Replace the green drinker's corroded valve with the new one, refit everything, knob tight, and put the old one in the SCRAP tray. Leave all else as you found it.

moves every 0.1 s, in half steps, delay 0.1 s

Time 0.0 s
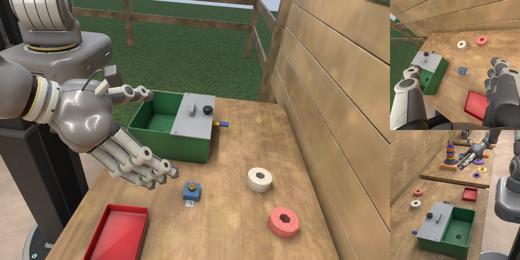C535 R484569347567557547524543413152t500408676i530590678m500590678r470590678e419450370

hold
B496500500
B484500500
B469500500
B456500500
B448500500
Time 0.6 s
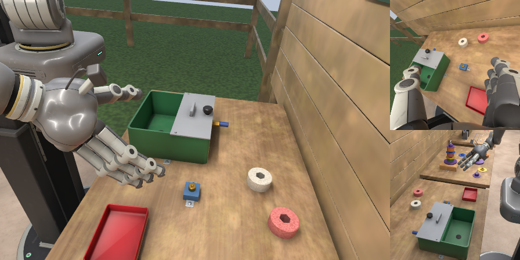C535 R475569348567558548524543413152t500408676i530590678m500590678r470590678e412450371

B445500501
B446500501
B450500500
B460500500
B474500500
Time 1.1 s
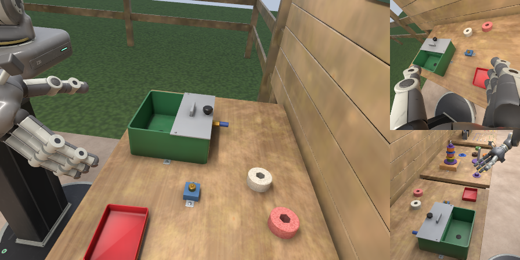C535 R446569352567557547525543413152t500408676i530590678m500590678r470590678e383450374

B488500500
hold
hold
hold
hold
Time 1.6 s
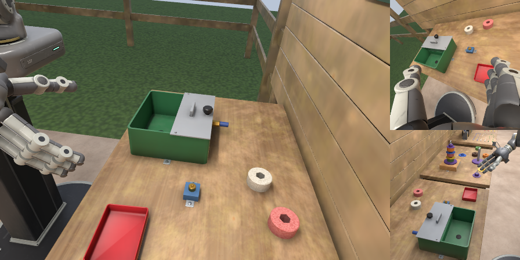C535 R442569352567557547524543413152t500408676i530590678m500590678r470590678e376450375

hold
hold
hold
Ri500505498r500505498
Ri500516492r500516492
Ri500522488r500522488
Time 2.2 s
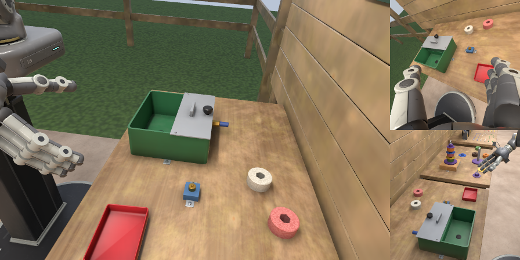C535 R441569352567557547524543413152t500408676i530591678m500590678r470591678e376450375

Ri500523486r500523486
Ri500516489r500516489
Ri500513490r500513490
Ri500509493r500509493
hold
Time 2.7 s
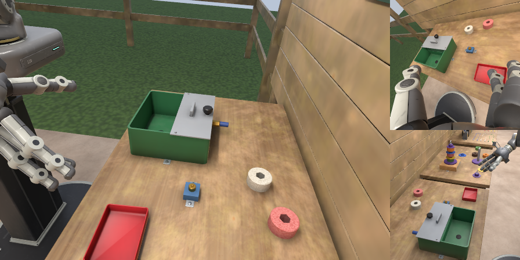C535 R441569352567557547524543413152t500407676i530618662m500590678r470618662e376450375

R501500501t500504500m500497500
R512502516501506504500t500512500m500489500
R527504535503512509500m500488500
R545506554502520514500t500510499m500489499
R558508567504526518500t500508499m500490499
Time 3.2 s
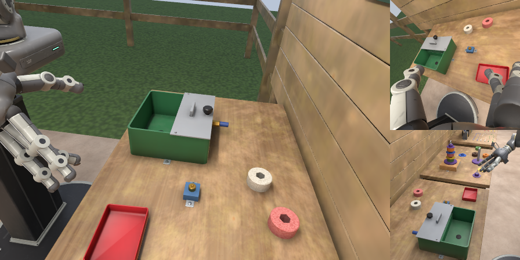C535 R444570356567559545519545413140t500417677i530625657m500580679r470625657e378448378

R569510581504530521500t500507500m500489500
R578510591504534524500t500507500m500488500
R581510597504536527500t500507500m500488500
R581512597504536527500t500507500m500488500
R577512593504536524500t500508500m500488500
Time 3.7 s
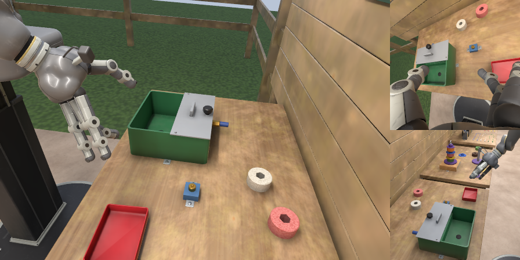C535 R464573378564572529483549414113t500427676i530625657m500564678r470625657e385440398

R573510585505534523500t500508500m500488500
R563506572504528518500t500509500m500488500
R551504557502520514500t500509500m500488500
R543504548503518511500t500510500m500488500
R538506543503518511500t500510500m500495500
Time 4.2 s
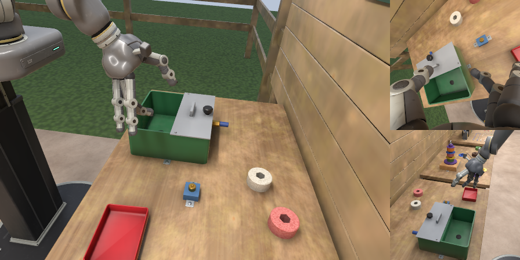C535 R482576399554583515451545426085t500438676i530625657m500546678r470625657e392438411

R538506543503516511500t500510500m500495500
R539504541503516511500t500509500m500496500
R534504536501516510500t500511500e529506533
R533504538501514510500t500512500e529508533
R533504538503514511500t500501499m500497499e530510538
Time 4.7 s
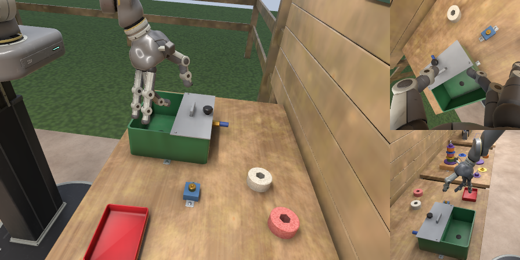C535 R492578410546588509435541435063t500451676i530625657m500537678r470625657e400440419

R537504542503516511500t500507498i500497502m500487497r500497502e534512545
R540506548503518511500t500501500i500500499m500499500r500500499e538516552
R543508551504520513500t500508499i500498502m500492499r500498502e541520555
R547508552502522514500t500503501i500502498m500507502r500502498e544526555
R550508552502522514500e545530562
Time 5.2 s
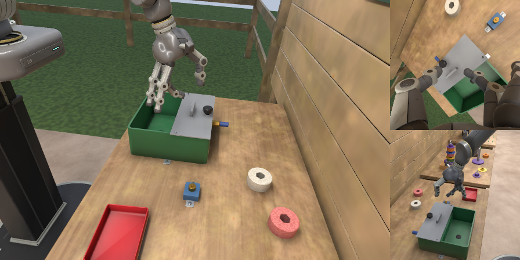C535 R502580423537593505422534448049t500459676i530623658m500531677r470623658e410444431

R545508551502520514500e542532565
R538506546503516511500m500503500e535530552
R529504533503514509500i500503497r500503497
R521504522501510507500i500503497r500503497
R512502513i500503497r500503497
